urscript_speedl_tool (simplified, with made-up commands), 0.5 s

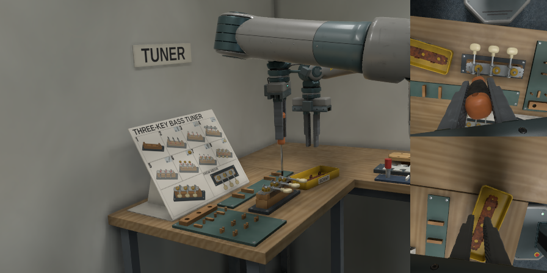R 366 348 1577, 0 100 -1, 81 0 -58, 18. L 221 269 1374, 0 100 0, -37 0 -93, 33. Base. Camera 475, -1 19 98, 100 6 0

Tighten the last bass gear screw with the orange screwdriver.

right: speedl(in_tool([0.000, 0.000, 0.000, 0.00, 0.00, 0.00]), a=5)
right: rq_move(219)
left: speedl(in_tool([0.001, 0.001, 0.000, 0.00, 0.00, -2.13]), a=5)
left: rq_move(209)
set_base([0.000, 0.000, 0.000])
